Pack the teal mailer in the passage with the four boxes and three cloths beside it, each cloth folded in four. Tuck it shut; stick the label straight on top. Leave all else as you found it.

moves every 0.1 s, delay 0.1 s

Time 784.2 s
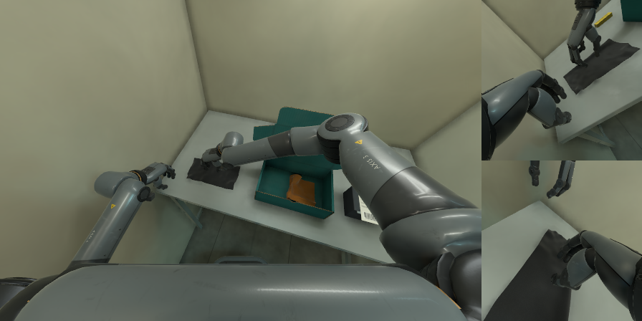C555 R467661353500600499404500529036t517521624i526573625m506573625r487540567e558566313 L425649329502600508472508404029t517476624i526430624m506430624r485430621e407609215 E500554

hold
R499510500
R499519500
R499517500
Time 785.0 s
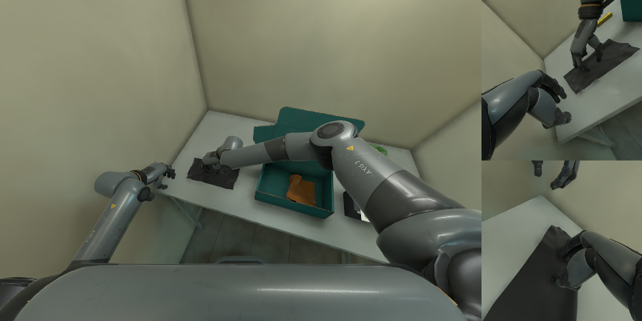C555 R466667354500600499404500529036t517520624i526573625m506573625r487540567e555570312 L425649329502600508472509404029t517476624i526430624m506430624r485430621e407609215 E500554

hold
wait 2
R501505500500500500500t500506500i500495500m500495500
hold
Rm500495500
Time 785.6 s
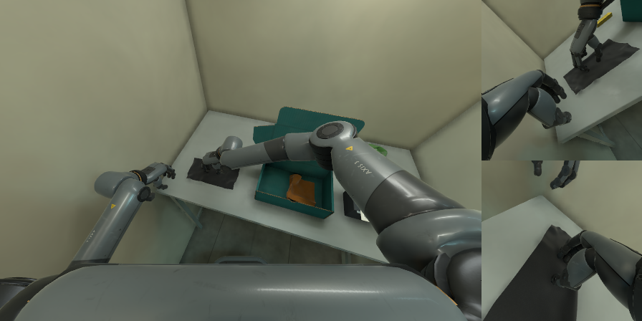C555 R466667354500600500404500529033t517521624i526571625m506571625r487540567e555570312 L425649330502600508472509404029t517476624i526430624m506430624r485430621e407609215 E500554

Rt500506500i500495500m500495500
Ri500495500m500495500
Rt500506500i500495500m500495500
Rt500506500i500495500m500495500
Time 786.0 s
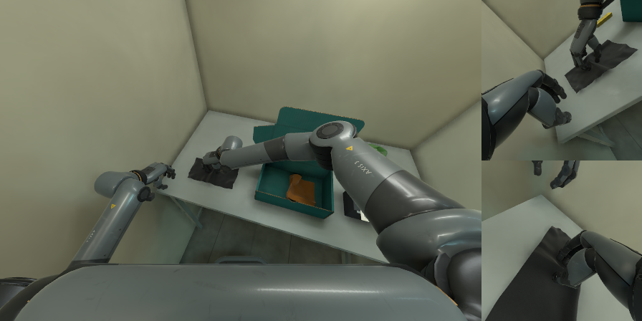C555 R466667354500600500404500529023t516525624i525565625m506565625r487540567e554570312 L425649330502600508472509404029t517476624i526430624m506430624r485430621e407609215 E500554

Rt501506500i500495500m500495500
Rt501507500i500495500m500495500
Rt501507499i500495500m500495500
Rt501507499i499495500m500495500
